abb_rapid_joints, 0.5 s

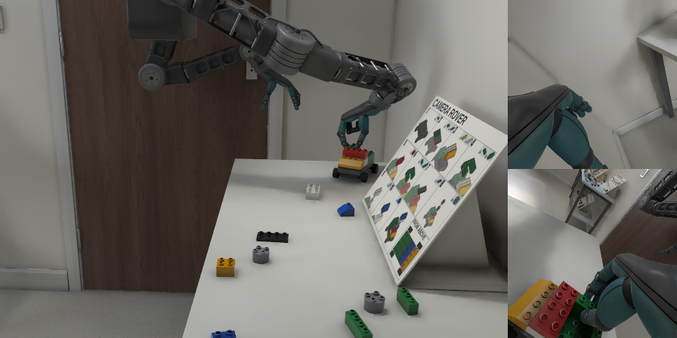R joints 58 18 -67 47 92 -101 -126, 527 -158 78, -3 3 -100, -88 48 4, 11, tips 16 33 125, 24 60 126, 7 59 126, -10 43 57. L joints -27 11 -4 139 1 -74 11, 361 232 121, 1 0 -100, -100 0 -1, 96, tips 15 12 123, 21 -106 124, 4 -106 125, -13 -107 122. Torso joints 384. Base. Camera 158 -1616 449, 6 96 -29, 100 -6 1
T_ROB_R: MoveAbsJ [57.7,18.5,-66.8,47.4,91.6,-101.0,-126.1], vmax, fine, tool0;
T_ROB_R: g_MoveTo 10.8;
T_ROB_R: Set_thumb [16.4,33.3,124.6];
T_ROB_R: Set_index [24.2,59.6,126.3];
T_ROB_R: Set_middle [6.9,58.6,126.0];
T_ROB_R: Set_ring [-9.8,42.8,56.6];
T_ROB_L: MoveAbsJ [-27.3,10.9,-3.6,139.1,1.2,-73.9,11.1], vmax, fine, tool0;
T_ROB_L: g_MoveTo 96.0;
T_ROB_L: Set_thumb [15.0,12.0,123.1];
T_ROB_L: Set_index [21.1,-105.7,124.2];
T_ROB_L: Set_middle [4.0,-106.2,125.3];
T_ROB_L: Set_ring [-12.6,-106.9,121.5];
Set_torso [384.2];
Set_base [0.0,0.0,0.0];

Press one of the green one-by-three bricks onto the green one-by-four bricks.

T_ROB_R: MoveAbsJ [57.7,18.3,-66.9,47.2,91.5,-101.0,-126.2], vmax, fine, tool0;
T_ROB_R: g_MoveTo 33.9;
T_ROB_R: Set_thumb [16.0,22.3,124.2];
T_ROB_R: Set_index [23.8,72.0,125.4];
T_ROB_R: Set_middle [7.1,71.1,125.1];
T_ROB_R: Set_ring [-9.8,41.2,62.3];
Set_base [-0.2,0.0,0.0];
